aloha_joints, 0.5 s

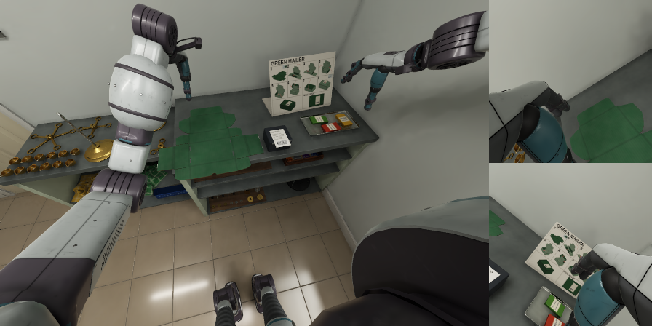R joints 10 129 -26 118 43 -8 77, 583 -553 342, 16 -7 -98, 99 6 16, 119, tips 21 -14 152, 30 130 154, 6 130 155. L joints 65 10 -28 94 15 -101 28, 817 56 314, 0 0 -100, -100 0 0, 119, tips 21 13 152, 30 -130 154, 6 -130 154. Torso joints 529. Base. Camera 146 -17 693, 54 -13 -83, -24 -97 0
[1.142, 0.175, -0.480, 1.644, 0.262, -1.766, 0.493, 1.00, 0.021, 0.013, 0.152, 0.030, -0.130, 0.154, 0.006, -0.130, 0.154, 0.173, 2.257, -0.453, 2.066, 0.755, -0.145, 1.342, 1.00, 0.021, -0.014, 0.152, 0.030, 0.130, 0.154, 0.006, 0.130, 0.155, 0.529, 0.000, 0.000, 0.000]

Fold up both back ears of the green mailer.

[1.140, 0.175, -0.481, 1.644, 0.262, -1.766, 0.494, 1.00, 0.021, 0.013, 0.152, 0.030, -0.130, 0.154, 0.006, -0.130, 0.154, 0.254, 2.065, -0.431, 2.032, 0.838, -0.269, 1.071, 1.00, 0.021, -0.014, 0.152, 0.030, 0.130, 0.154, 0.006, 0.130, 0.155, 0.530, 0.000, 0.000, 0.000]
